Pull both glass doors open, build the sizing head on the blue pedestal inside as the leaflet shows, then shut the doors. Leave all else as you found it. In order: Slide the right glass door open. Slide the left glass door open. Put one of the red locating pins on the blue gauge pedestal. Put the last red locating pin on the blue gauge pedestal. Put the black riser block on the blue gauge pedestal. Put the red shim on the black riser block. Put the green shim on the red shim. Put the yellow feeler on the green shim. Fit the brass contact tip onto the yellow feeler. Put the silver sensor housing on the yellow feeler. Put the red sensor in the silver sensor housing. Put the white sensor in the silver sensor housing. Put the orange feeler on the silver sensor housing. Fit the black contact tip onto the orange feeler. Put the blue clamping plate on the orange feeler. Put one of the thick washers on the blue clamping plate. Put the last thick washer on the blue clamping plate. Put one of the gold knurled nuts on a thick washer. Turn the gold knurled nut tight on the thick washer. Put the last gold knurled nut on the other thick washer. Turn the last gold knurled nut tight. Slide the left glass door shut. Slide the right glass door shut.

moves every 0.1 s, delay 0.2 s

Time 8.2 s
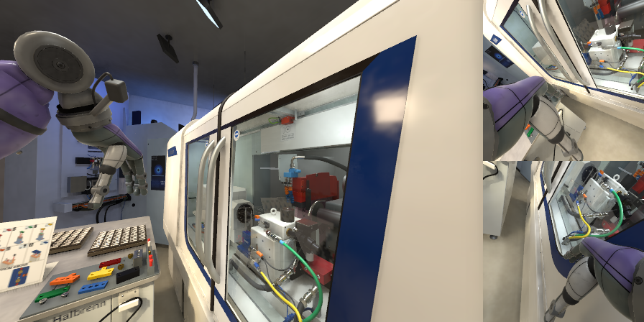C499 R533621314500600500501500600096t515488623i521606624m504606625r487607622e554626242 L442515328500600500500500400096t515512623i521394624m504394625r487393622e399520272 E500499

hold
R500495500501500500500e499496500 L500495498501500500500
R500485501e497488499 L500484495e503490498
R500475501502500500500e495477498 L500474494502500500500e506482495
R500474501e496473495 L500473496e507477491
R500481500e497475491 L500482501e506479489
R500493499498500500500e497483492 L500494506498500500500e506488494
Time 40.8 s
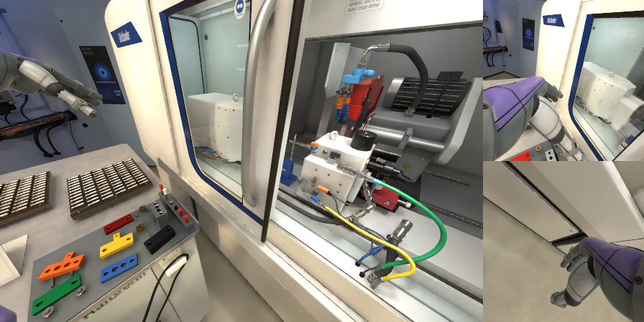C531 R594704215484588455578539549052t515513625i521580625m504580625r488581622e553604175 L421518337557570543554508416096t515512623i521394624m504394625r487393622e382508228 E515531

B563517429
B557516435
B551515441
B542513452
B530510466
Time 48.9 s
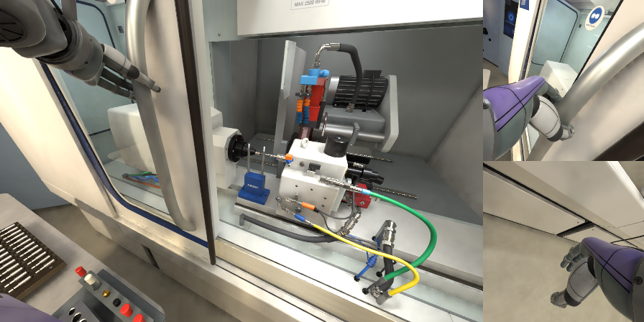C531 R593704215484588455577540549052t515513625i521580625m504580625r488581622e552604175 L444511346545557569584500446016t515462621i521431626m504431625r488431622e385500254 E515531

L444514522500486500500t496494498
L446514522500487500500t496499500
L444514523500486500500t497504502e495516504
L442515523500486500500t498504502e497512504
L441516524500486500500t499501500
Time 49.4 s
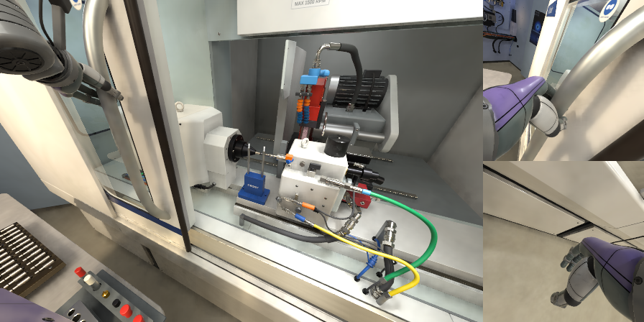C531 R593704215484588455577539549052t515513625i521580625m504580625r488581622e552604175 L418517358528557577594499466018t511464622i521431626m504431625r488431622e381510256 E515531

L439517525499486500500t499495499
L437519527499486500500t499490498
L437518527500487500500t499485498
L437518526500487500500t500483498
L437517526500487499500t500482498
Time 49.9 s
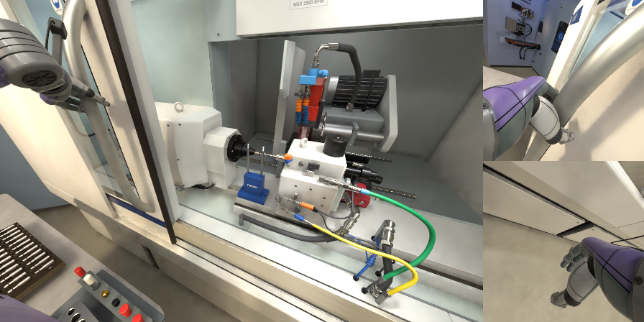C531 R593704215484588455577540549052t515513625i521580625m504580625r488581622e552604175 L392523369509557582599500489035t513481624i521431626m504431625r488431622e382512261 E515531

L438518526500487499500t500482498
L439519526500487499500t500484498
L439519525500487500500
L442518524500488499500
L444516522500489499500t500493499
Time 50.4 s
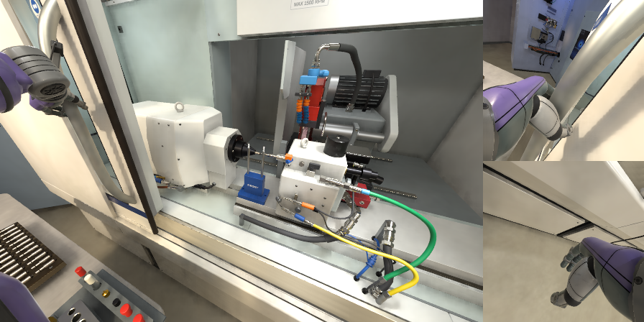C531 R593704215484588455577540549052t515513625i521580625m504580625r488581622e552604175 L365529382490557581599500512024t514470624i521431626m504431625r488431622e388508271 E515531

L451516520500490499500t500495499
L459513516500492500500t500498500
L470510512500494499500t500499500
L480506508500496499500t500502501
L489504504t500503501
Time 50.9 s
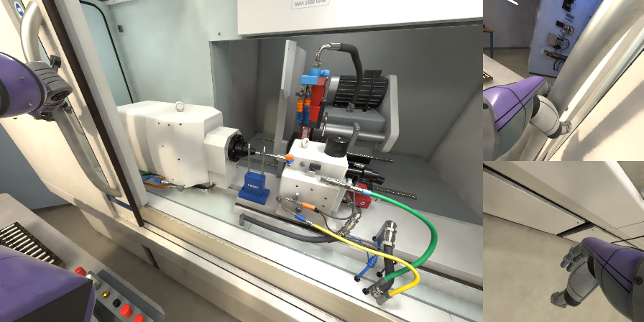C531 R594704215484588455578539549052t515513625i521580625m504580625r488581622e553604175 L344534390477558578596500528021t515467623i521431626m504431625r488431622e399509287 E515531

Lt500504501
L498501501501500500500t500504500
Lt500504500
Lt500503500
Lt501503500
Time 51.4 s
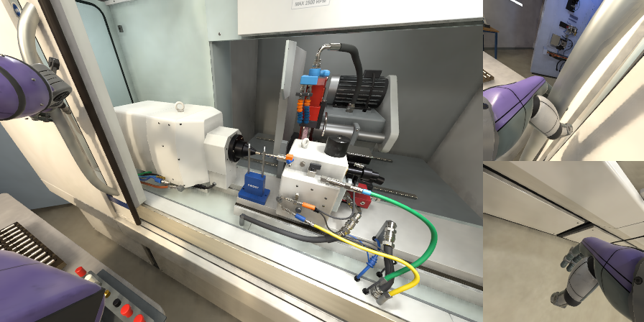C531 R594704215484588455578539549052t515513625i521580625m504580625r488581622e553604175 L341535391476557578595500530027t514473624i521431626m504431625r488431622e401511290 E515531

L502501499t501507500i500496500m500496500r500495500
L506501495499500500500t501514500i500490500m500490500r500490500
L510497486t500513500i500490500m500490500r500489500
L512491474t500507500i500493500r500493500
Re501500500 L516487463499501499500t500501500e474491457
L523485458498502499500
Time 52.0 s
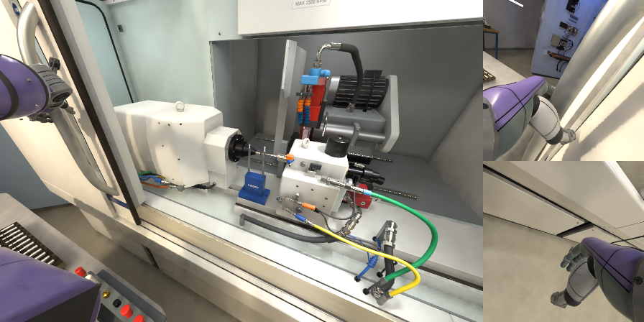C531 R594704215484588455578539549052t515513625i521580625m504580625r488581622e553604174 L344534387475557578595500530051t515487624i521422626m504421625r488421622e396508282 E515531

L533487461497506500500
L543488468495510501500
L548492474493513501500e488503473
L550492478492513500500e493499478
L552492477492513500500e496495482
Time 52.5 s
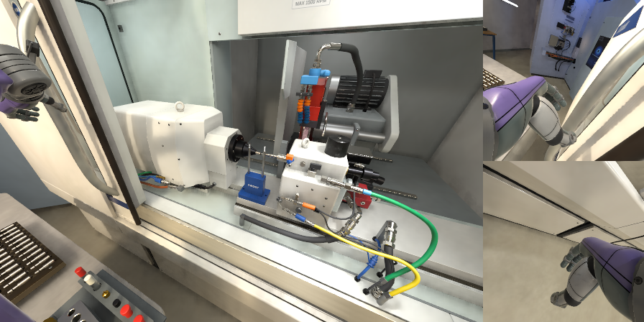C531 R594704215484588455578539549052t515513625i521580625m504580625r488581622e553604174 L360527369482561577598502521052t515487624i521420626m504420625r488419622e384509262 E515531

L551494478491513501500e498494485
L550493478492514501500e500492487
L551493479492514500500e502489489
L551491479492514500500
L552492478492514500500
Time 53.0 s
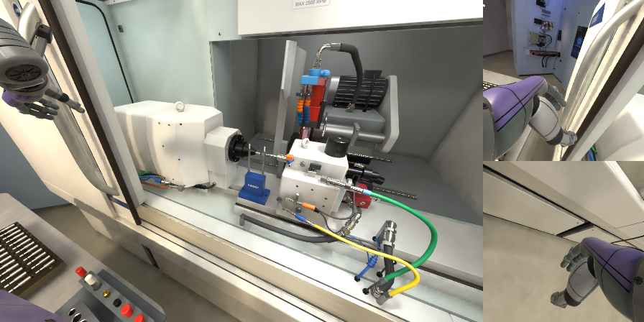C531 R594704215484588455578539549052t515513625i521580625m504580625r488581622e553604175 L386524357499571571600505497052t515487624i521420626m504420625r488419622e383506254 E515531

L552493478491514501500
L551493479492514501500
L552492479492514501500
L551492479492513500500
L550492480492513500500
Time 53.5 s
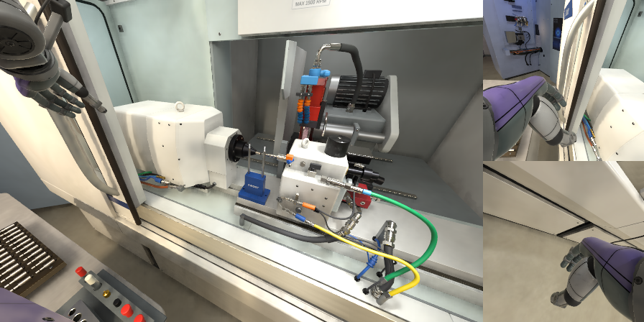C531 R594704215484588455578539549052t515513625i521580625m504580625r488581622e553604175 L413521346513579560596504473052t515487624i521420626m504420625r488419622e387498252 E515531

L547493481493513500500
L541495484493511500500
L533496487494509500500
L522497491496506500500
hold
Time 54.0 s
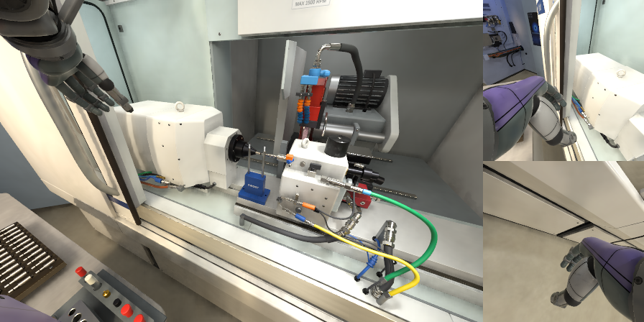C531 R594704215484588455578539549052t515513625i521580625m504580625r488581622e553604175 L437518336522586546589501454052t515487624i521420626m504420625r488419622e394488252 E515531

L503500499
L500500501500501499500
hold
hold
B500499500
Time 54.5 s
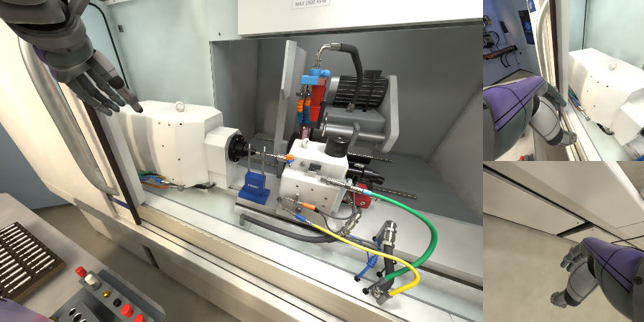C531 R594704215484588455578539549052t515513625i521580625m504580625r488581622e553604175 L441517334525587543587500451052t515487624i521420626m504420625r488419622e395487252 E515531

B499496499
B497491498
B496485497
L502499498 B494480496
B493476495
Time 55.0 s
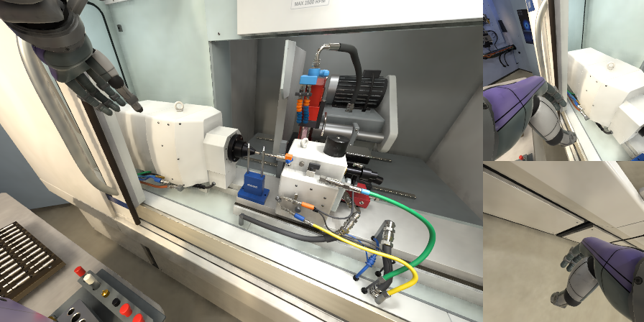C531 R594704215484588455578539549052t515513625i521580625m504580625r488581622e555604174 L441517334525587543587499450052t515487624i521420626m504420625r488419622e396487251 E515531

B492472495
B491469494
B490466493
B489464492
B489462493
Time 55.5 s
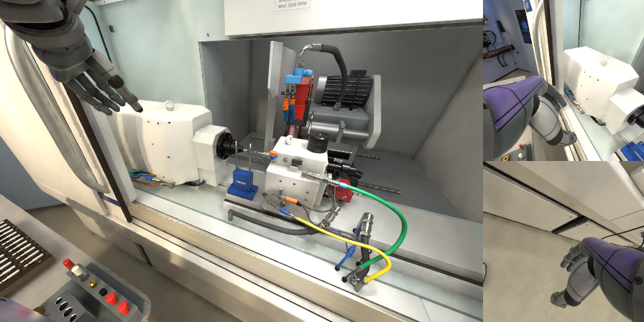C531 R594704215484588455578539549052t515513625i521580625m504580625r488581622e555604173 L441517334525587543587499450052t515487624i521420626m504420625r488419622e396487251 E515531

B489461493
B488461492
B488462492
B489462492
B490464493
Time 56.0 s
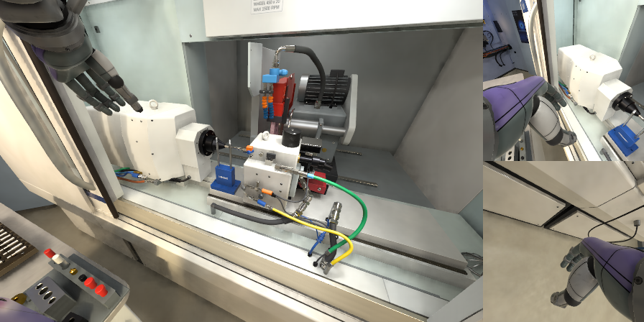C531 R594704215484588455578539549052t515513625i521580625m504580625r488581622e555604173 L441517334525587543587500450052t515487624i521420626m504420625r488419622e396487251 E515531

B490466493
B491469494
B492472494
B493476495
B494480496
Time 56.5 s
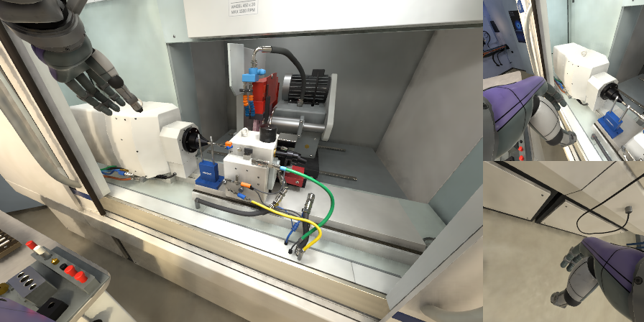C531 R594704215484588455578539549052t515513625i521580625m504580625r488581622e554604174 L441517334525587543587500450052t515487624i521420626m504420625r488419622e395487252 E515531

B496485497
B497490498
B498495499
B495499503
B487501512
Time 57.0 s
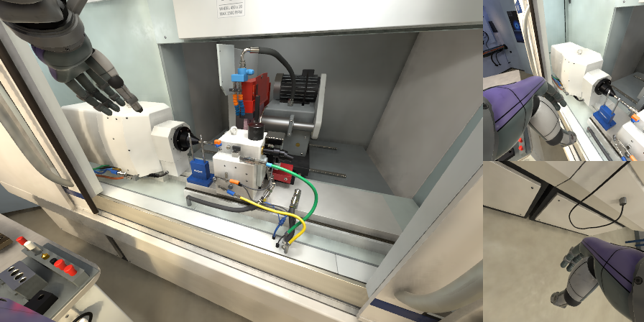C531 R594704215484588455577539549052t515513625i521580625m504580625r488581622e553604175 L441517334525587543587500450052t515487624i521420626m504420625r488419622e394487252 E515531

B474502524
B461503535
B449503544
B442503551
B436503557
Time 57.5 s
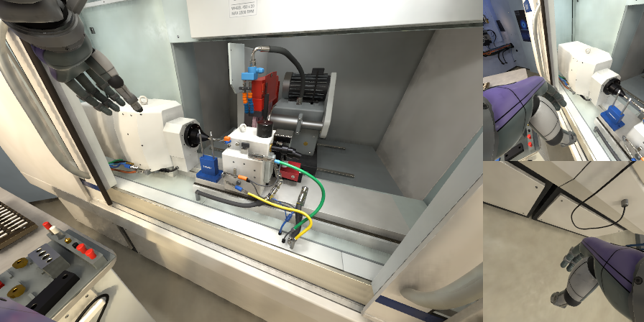C531 R594704215484588454578540549052t515513625i521580625m504580625r488581622e553604172 L441517334525587543587499450052t515487624i521420626m504420625r488419622e393487247 E515531

B432503561
B431502562
B434502559
B437503556
B445503549
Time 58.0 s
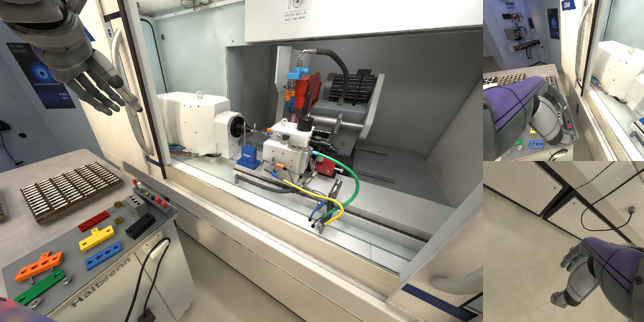C531 R594704215484588455578539549052t515513625i521580625m504580625r488581622e554604173 L441517334525587543587499450052t515487624i521420626m504420625r488419622e393487246 E515531

B454503542
B465502532
B477502521
B490501509
hold
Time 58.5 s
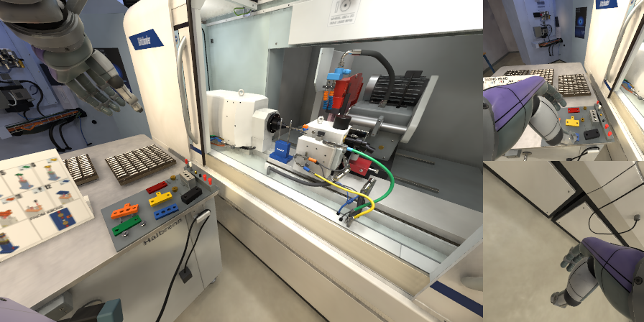C531 R594704216484588455578539549052t515513625i521580625m504580625r488581622e553604175 L441517334525587543587499450052t515487624i521420626m504420625r488419622e394487252 E515531

hold
hold
hold
hold
hold
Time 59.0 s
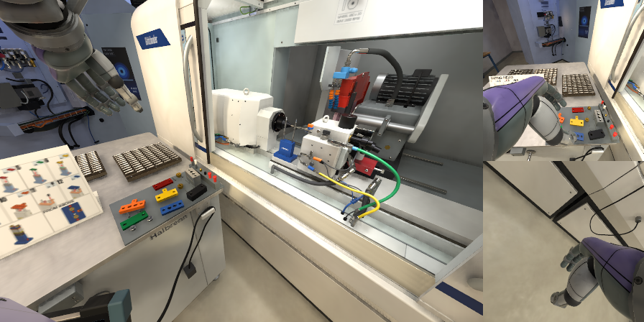C531 R594704215484588455578539549052t515513625i521580625m504580625r488581622e553604174 L441517334525587543587499450052t515487624i521420626m504420625r488419622e394487252 E515531

hold
hold
hold
hold
Rt500498501i499503501m500496499
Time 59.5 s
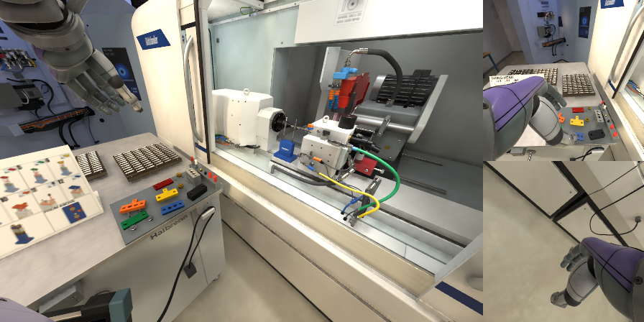C531 R594704215484588455578539549052t515513625i521580625m504580625r488581622e553604175 L441517334525587543587499450052t515487624i521420626m504420625r488419622e394487252 E515531

Rt500490501i498511501m500480490r500488496
Rt500482500i496518500m501466470r501469481
Rt500479498i495517499m502470460r502461457
Rt500484497i496514497m502486465r502474452
Rm501496478r501491466
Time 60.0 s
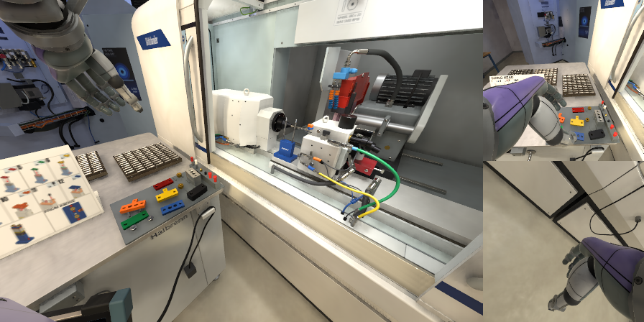C531 R594704215484588455578539549061t515497625i517598626m505547597r489549601e553604175 L441517334525587543587500450052t515487624i521420626m504420625r488419622e394487252 E515531

Rr500501487
Rr500500496
Ri500501500
Rm500500499
R499500503
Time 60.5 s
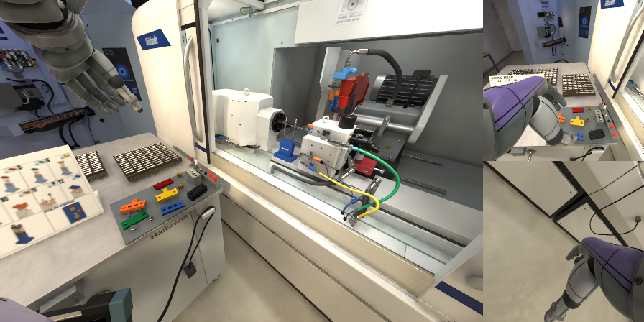C531 R594704215484588455578539549072t515488623i515606624m506543575r490540567e553604175 L441517334525587543587499450052t515487624i521420626m504420625r488419622e394487252 E515531

R498500510501498501500
R495500521503496503500
R492499532505495505500
R487498545506493506500
R484495555507490507500
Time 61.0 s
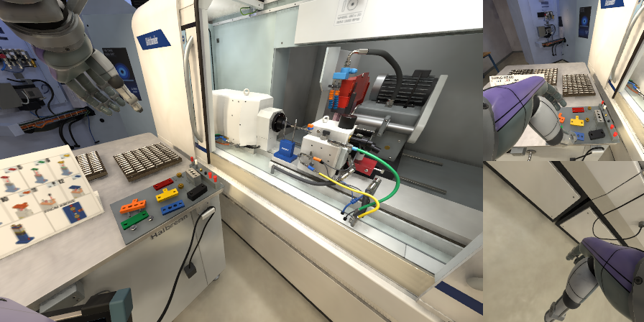C531 R592704223483589457574540554072t515488623i515606624m506544574r490540567e554605178 L441517334525587543587499450052t515487624i521420626m504420625r488419622e394487252 E515531

R480491566509487508500
R477486574511485509500
R473480581512482510500
R469474585513479510500
R465466586514476510500
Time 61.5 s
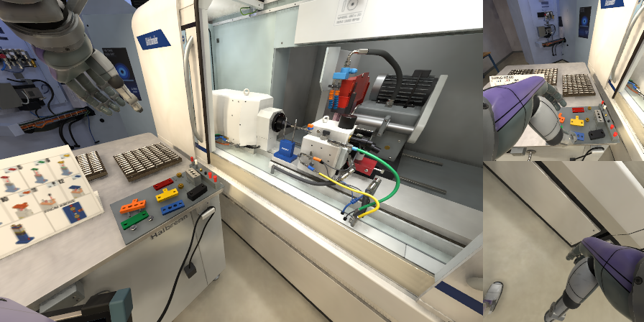C531 R581699258479592467552539576072t515488623i515606624m506544574r490540567e560610191 L441517334525587543587500450052t515487624i521420626m504420625r488419622e394487252 E515531

R461458586515473510500
R458450584516470509500e522500547
R455444579516468508500e524496549
R451439573517469508500e522492552
R446434568517470509500e518489554
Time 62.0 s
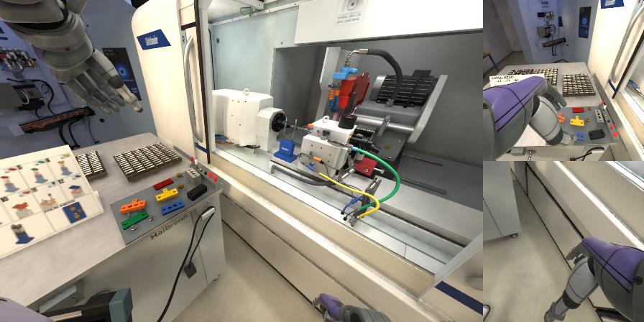C531 R560677301477595481503521598072t515488623i515606624m506544574r490540567e570611214 L441517334525587543587500450052t515487624i521420626m504420625r488419622e394487252 E515531

R442430562516473510500e515485556
R440430553514476511500e512481556
R440427546513477510500e511476556
R443427536512477509500e509471554
R448430525510478508500e509467550
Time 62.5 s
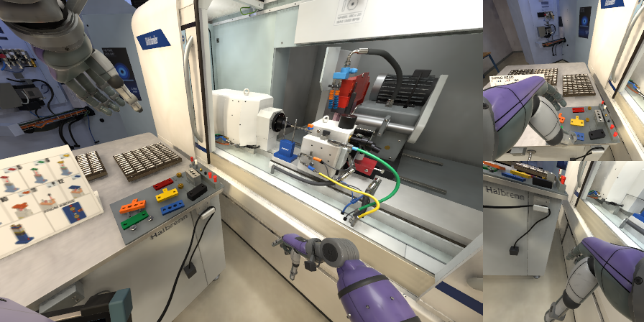C531 R531641332469595494456492590072t515488623i515606624m506544574r490540567e577603243 L441517334525587543587500450052t515487624i521420626m504420625r488419622e394487252 E515531

R453432518508478506500e508462548
R457436510507479504500e507458546
R462440505506480502500e507455541
R469447500504482500500e506454536
R475452497503483499500e505452532
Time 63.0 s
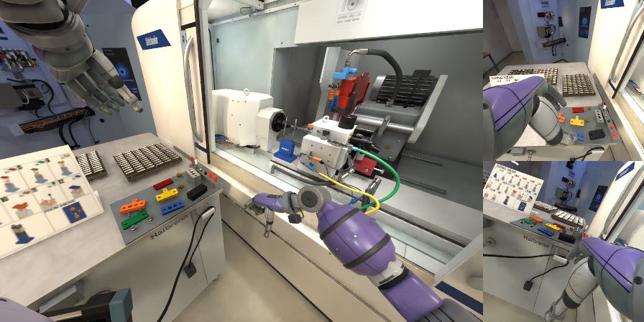C531 R507608340464593494428476565072t515488623i515606624m506544574r490540567e581583267 L441517334525587543587500450052t515487624i521420626m504420625r488419622e395487252 E515531

R481456495502485498500e504452527
R485458494502487497500e503450523
R489463494501489496500e502451518
R493467494500490496500e501453514
R497471495500492496500e500457511
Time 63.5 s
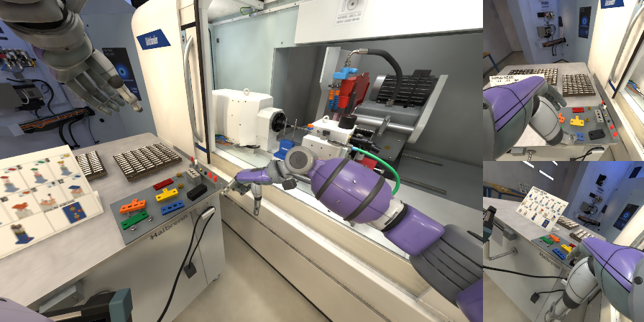C531 R498586337471595490413478544072t515488623i515606624m506544574r490540567e583558280 L441517334525587543587500450052t515487624i521420626m504420625r488419622e394487252 E515531

R499474496500494495500e500460507
R501476496500496495500e500462504
R502477497500497496500e499464502
R503480498500498497500e499469501
R503483499500498497500e499474500
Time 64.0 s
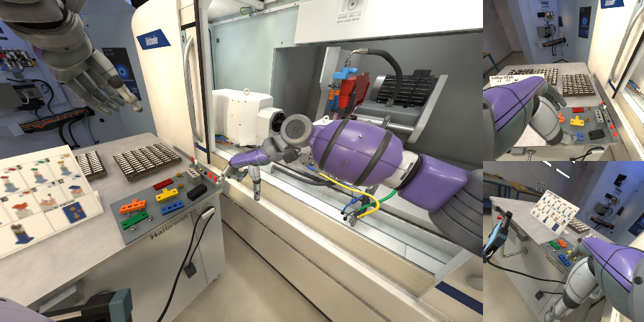C531 R498573335480597488407485534072t515488623i515606624m506544574r490540567e583538284 L441517334525587543587499450052t515487624i521420626m504420625r488419622e394487252 E515531

R503487498e499479500
R502489499500500498500e499483499
R502491499e499487499
R501495499e499492500
hold
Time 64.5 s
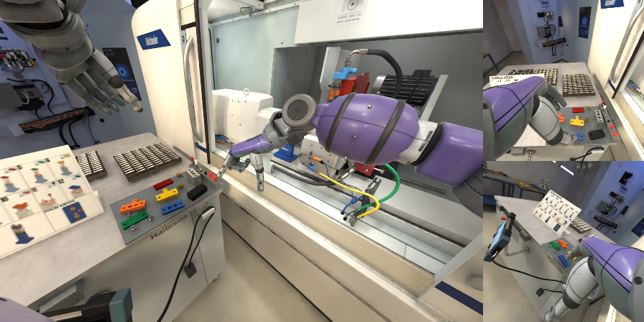C531 R499566335484598487406489533072t515488623i515606624m506544574r490540567e582527283 L441517334525587543587499450052t515487624i521420626m504420625r488419622e394487252 E515531

hold
hold
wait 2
B503500502
B510499507
B521498516
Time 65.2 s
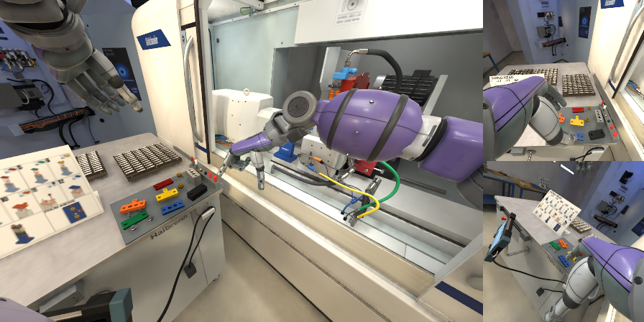C531 R500565334484598487406489533072t515488623i515606624m506544574r490540567e582526283 L441517334525587543587500450052t515487624i521420626m504420625r488419622e394487252 E515531

B533498524
B544497532
B554497539
B561497545
B565497548
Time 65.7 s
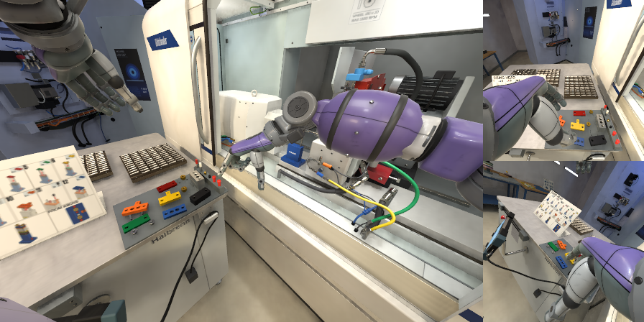C531 R500565335484598488406489533072t515488623i515606624m506544574r490540567e583526288 L441517334525587543587500450052t515487624i521420626m504420625r488419622e395487254 E515531

B569497550
B570497552
B569497550
B565497548
R499499499500500499500 B561497545
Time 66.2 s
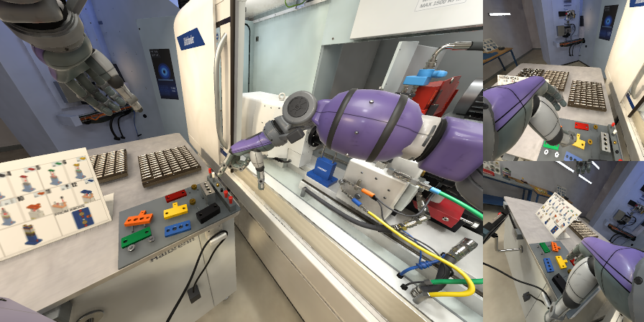C531 R499566334484598487406489533072t515488623i515606624m506544574r490540567e582526288 L441517334525587543587499450052t515487624i521420626m504420625r488419622e395487253 E515531

B554498540
B546498534
B536498526
B524498518
B512499510
